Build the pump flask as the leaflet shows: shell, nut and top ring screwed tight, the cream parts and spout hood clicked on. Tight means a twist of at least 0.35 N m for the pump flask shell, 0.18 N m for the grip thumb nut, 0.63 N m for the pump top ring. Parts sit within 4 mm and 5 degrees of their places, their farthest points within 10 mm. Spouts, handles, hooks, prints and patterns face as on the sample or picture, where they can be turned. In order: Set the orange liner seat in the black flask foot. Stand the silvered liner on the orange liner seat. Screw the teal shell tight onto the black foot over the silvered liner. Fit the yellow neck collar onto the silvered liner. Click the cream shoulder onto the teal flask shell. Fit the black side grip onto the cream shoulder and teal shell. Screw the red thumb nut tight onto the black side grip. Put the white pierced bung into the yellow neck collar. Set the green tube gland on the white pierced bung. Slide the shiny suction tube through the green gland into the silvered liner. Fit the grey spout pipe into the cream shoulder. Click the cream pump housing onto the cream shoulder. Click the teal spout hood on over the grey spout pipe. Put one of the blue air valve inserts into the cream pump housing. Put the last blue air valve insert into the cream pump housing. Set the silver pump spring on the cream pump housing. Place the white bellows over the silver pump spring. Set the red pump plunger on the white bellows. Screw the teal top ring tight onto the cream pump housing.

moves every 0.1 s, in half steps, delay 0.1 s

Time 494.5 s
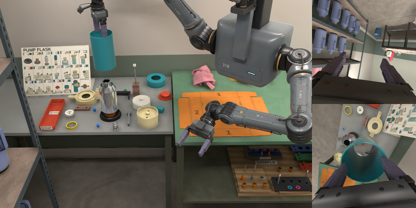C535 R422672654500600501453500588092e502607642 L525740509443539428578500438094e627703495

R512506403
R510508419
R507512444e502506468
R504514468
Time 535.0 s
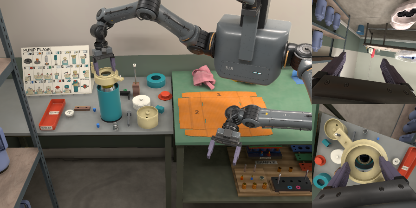C535 R427714633508599486412500452079e486621610 L555740492463539416591500459094e658703504

hold
R500508500498498500500
R500520498
R500532498
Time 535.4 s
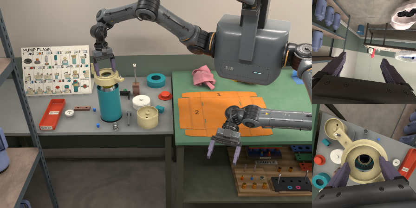C535 R427717632508599485413500451079e485622610 L555740492462539416591500459094e658703504

R498540500
R500538500
R500532500
R500526500
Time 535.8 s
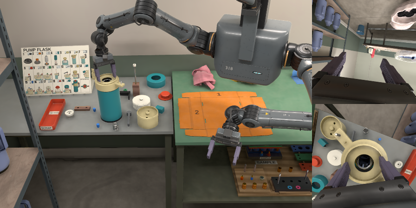C535 R426725632508599485413500452079e482626609 L555740492463539416591500459094e658703504

R500520500
R502510500
hold
hold
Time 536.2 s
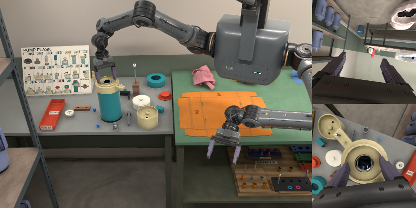C535 R427727632508599485413500451079e481627608 L555740492462539416591500459094e658703504

hold
R504512499
R506520499
R508526497
R513532496
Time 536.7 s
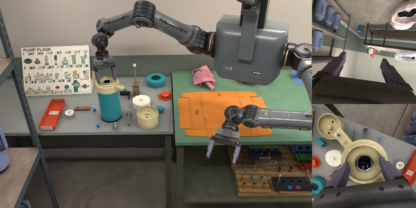C535 R427728632508599486413500451079e481628607 L554740492462539416591500459094e658702504

R513534496498500500500
hold
R510528497
R508522497
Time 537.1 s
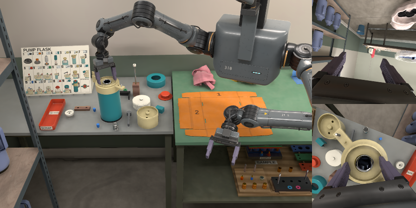C535 R427728632508599486413500451079e481628607 L554740492462539416591500459094e658702504

R504512499
R502504500
R500502500
hold
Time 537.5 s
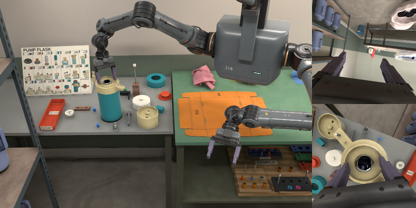C535 R427728632508599486413500451079e481628607 L555740492463539416591500459094e658703504

hold
R500502500498500500490
hold
hold
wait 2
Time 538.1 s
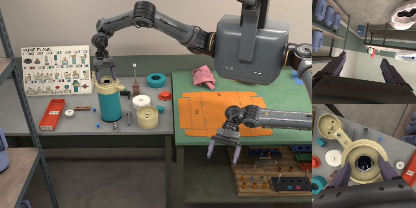C535 R427728632508599485413500451069e481628608 L555740492462539416591500459094e658703504

hold
R500498500
R500490502e505490505
R498478504e509484507
R498464504e511482505
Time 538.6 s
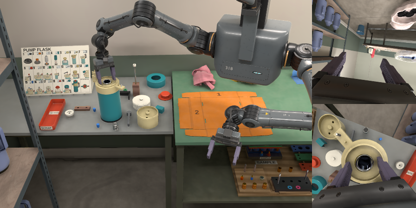C535 R426726633508599485413500451069e481626609 L555740492462539416591500459094e658703504

R498458502502500500500e515480506
R498464500
R500474500
R500486500
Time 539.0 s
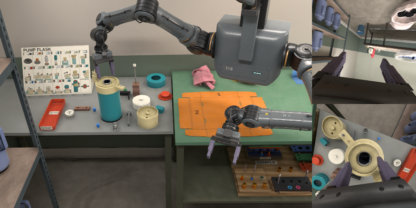C535 R426718633508599486413500451069e484622610 L555740492462539416591500459094e658703504

hold
hold
hold
B500501496
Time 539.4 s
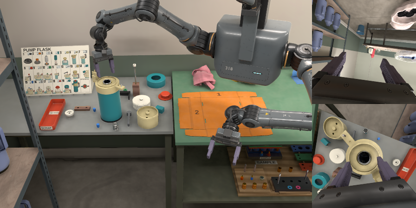C535 R426717633508599486413500451069e484622610 L555740492463539416591500459094e658703504

B501505484
B502510468
B503514454
B503517443
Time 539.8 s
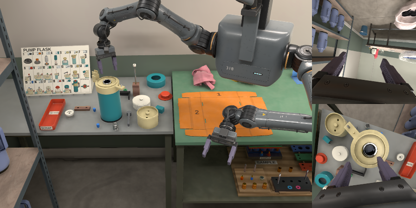C535 R431717647507599485409500459069e487622619 L547740494455539420587500451094e650703497

B504519436
B504520434
B504520437
B503517445
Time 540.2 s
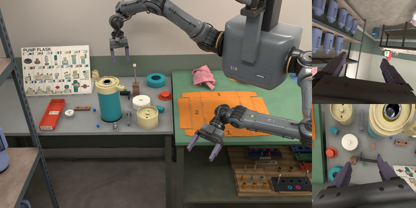C535 R447717676504599484402500479069e497622637 L530740503440539430576500435094e632703486

B502513456
B502509470
B501504486
hold
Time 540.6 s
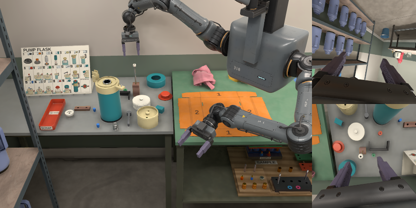C535 R458717689502599484401500488069e503622645 L523740509433539436569500428094e623703481

R500500500
hold
hold
R488502499500508500465
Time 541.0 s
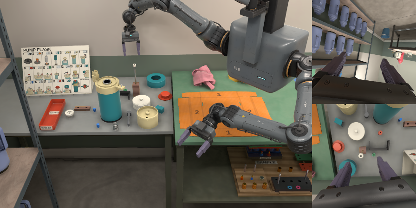C535 R457717688502599484401500488069e503622645 L523740509434539436569500428094e623703481

R474504497502520498500
R462512495504534499500
R452524494504546499500
R452540494504558499500
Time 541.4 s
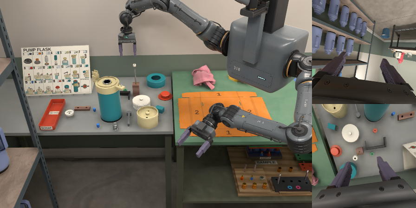C535 R449720687500599486401502513059e502624647 L523740509433539436569500428094e623703481

R454554496506564501500
R460564497506566503500
R470570498504566502500e485522508
R478576499502566502500
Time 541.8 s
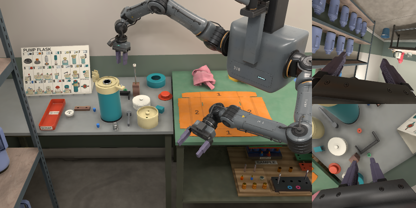C535 R440734687494599491420500560034e498629649 L523740509434539436569500428094e623703481

R482580500502564502500
R486582500501562504500
R488582499499560506500
R490582501499560506500
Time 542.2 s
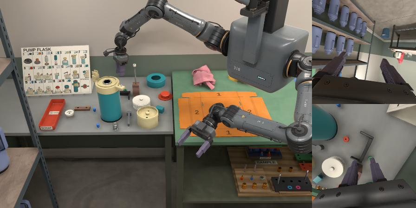C535 R437752687488599496457499590034e494636651 L523740509434539436569500428094e623703481

R492582501499558506500
R492574501497552506500e487536525
R494562501498544504500e491530525
R496544501498532504500
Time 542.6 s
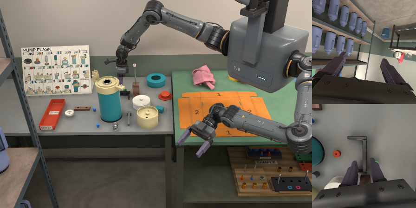C535 R435769687484599500497500600034e491645656 L523740509433539436569500428094e623703481

R498528500500520504500
R498514500
R500502500500502500500
R500498500
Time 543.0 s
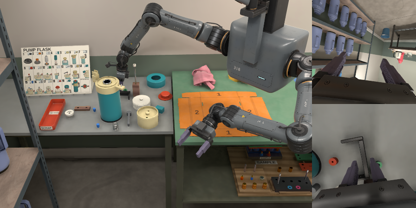C535 R435773687483598501506500600034e490647657 L523740509433539436569500428094e623703481

hold
R498502500
R498514500
R498526500
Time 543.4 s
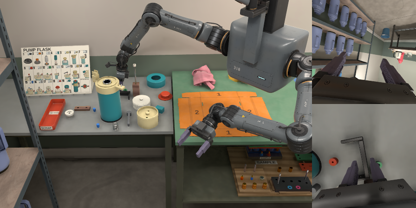C535 R435774687483598501506500600034e489648657 L523740509433539436569500428094e623703481

R496534500
R494538501
R494534501
R496526500
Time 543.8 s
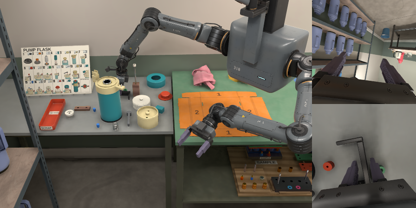C535 R433782687483598501506500600034e488655659 L523740509434539436569500428094e623703481

R498514500
R498504500
hold
hold
R500500500500500500476
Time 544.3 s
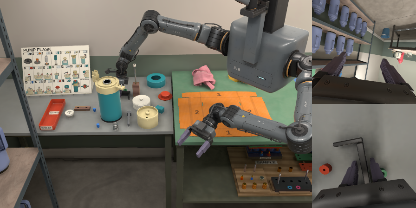C535 R433783687483598501506500600034e487657659 L523740509433539436569500428094e623703481

hold
hold
hold
hold
hold
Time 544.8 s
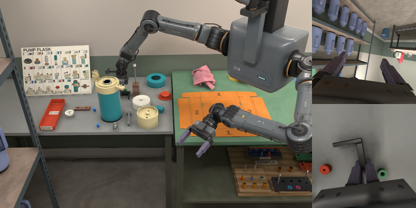C535 R433783687483598501506500600015e487657659 L523740509433539436569500428094e623703481

R500492500
R500476498500500500495
R501454494
R499430488
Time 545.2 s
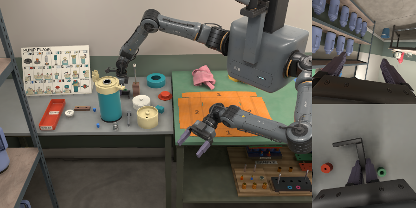C535 R433780687482598501506500600015e488652657 L523740509433539436569500428094e623703481

R498412482e522428483
R497398479
R499390478
R501388478
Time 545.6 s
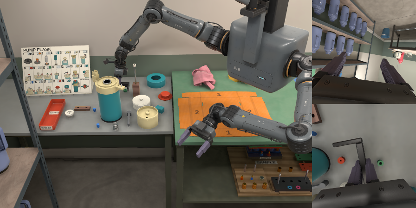C535 R433759683482598501506500600015e495635652 L523740509433539436569500428094e623703481

R499386476
R499388476e547432482
R499388476
R499388478
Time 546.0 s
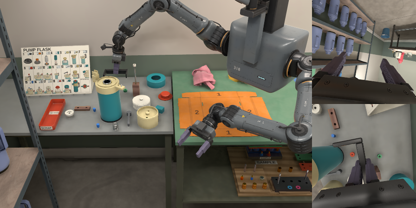C535 R433734677482598501506500600015e505619647 L523740509433539436569500428094e623703481

R499388476
R499390474496500498500
R506400468487500490500
R511416457474502483500
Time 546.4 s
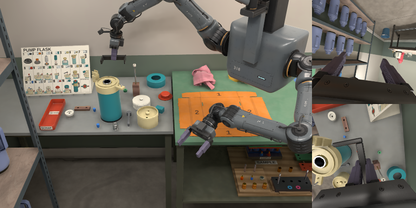C535 R433709671484599499506502600015e515609646 L523740509433539436569500428094e623703481

R521444446459504473500e507504586
R530474439446508463500e486536615
R536496436439514458500e475562636
R538506436439518458500e479580638
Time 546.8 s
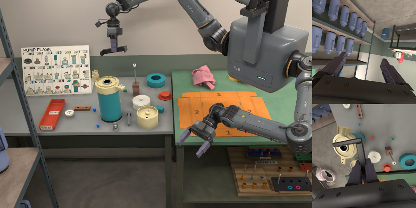C535 R438698659505594467515532593015e514615669 L523740509433539436569500428094e623703481

R538508436441524458500e479594620
R536506436444528461500e473594587
R536504436447532459500e477580558
R538502434449536457500e486550533
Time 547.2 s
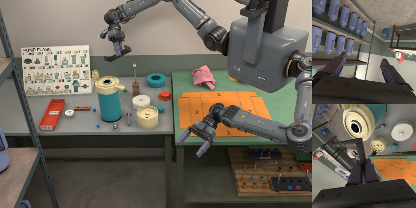C535 R447699646519567429545558568015e510633688 L523740509433539436569500428094e623703481

R539498432449540455500e500520514
R537494432453546456500e506490499
R535492432459550457500e512470487
R532492434465552455500e515460478
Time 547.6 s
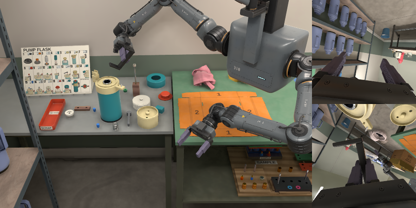C535 R455698631508531405580555525015e511631688 L523740509434539436569500428094e623703481

R529492433469554456500e517456474
R526492435475556457500e520450468
R524498438481556457500e520452466
R522518440487556458500e507466461
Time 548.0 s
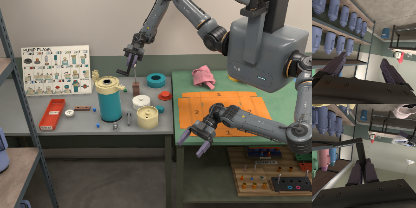C535 R461696616473513404594524477015e515621682 L523740509434539436569500428094e623703481

R518548450492548465500e479494457
R512580469497532475500e454542484
R504602484498516488500
R503612494499506496500
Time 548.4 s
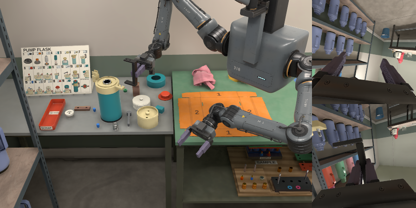C535 R465709606449517416586501448015e506630679 L523740508434539436569500428094e623703481

R498610504
R485600510
R469582518
R454550529
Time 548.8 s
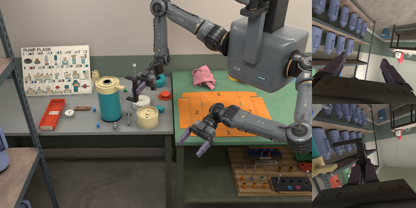C535 R463733607448517416585500447015e500654690 L523740509434539436569500428094e623703481

R450522532
R458506527
R474502517
R489500507
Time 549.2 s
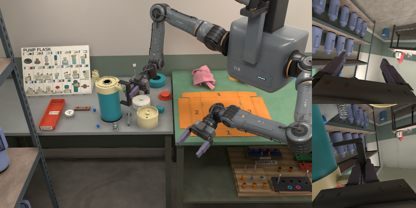C535 R453738613448517416585500447015e500656691 L523740509433539436569500428094e623703481

hold
hold
R496504503500500498500
R491510507
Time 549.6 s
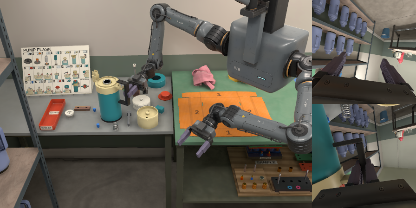C535 R452738614448517416585500447015e500656691 L523740509433539436569500428094e623703481

R493512505
R498512502
R500510500
R500508500
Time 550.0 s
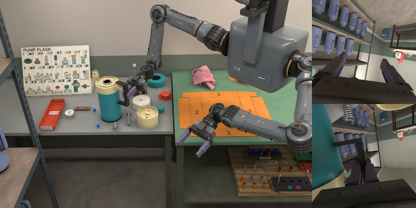C535 R451740615448518416585500447015e501659692 L523740509433539436569500428094e623703481

hold
hold
hold
R498508500
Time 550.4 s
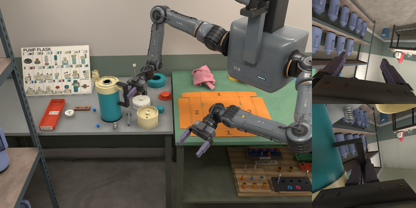C535 R451741615448518416585500447015e501659693 L523740509433539436569500428094e623703481

R500516500
R502518500
R500514502
R500506502
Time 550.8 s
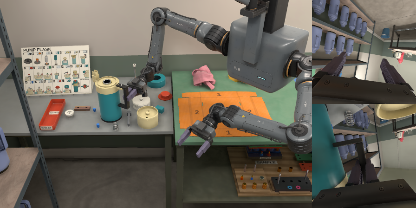C535 R451744615448517416585500447015e501663695 L523740509433539436569500428094e623703481

hold
hold
hold
R502504500500500498512
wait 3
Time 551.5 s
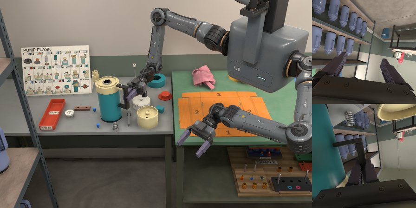C535 R451744615448518416585500447015e501663695 L523740509433539436569500428094e623703481

hold
R500500500500500500500
R503496506
R510494517
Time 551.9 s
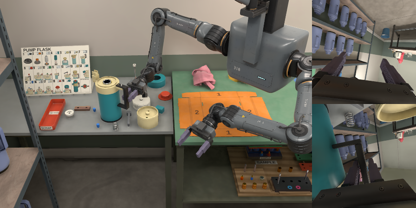C535 R451745616448518416585500447027e501663694 L523740509433539436569500428094e623703481

R515486526
R518472531
R513450524
R505426511
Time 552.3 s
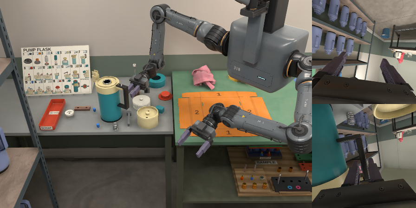C535 R455738622448518416585500447027e500654690 L523740509433539436569500428094e623703481

R500416502
R500420498
R500436498
R500458500
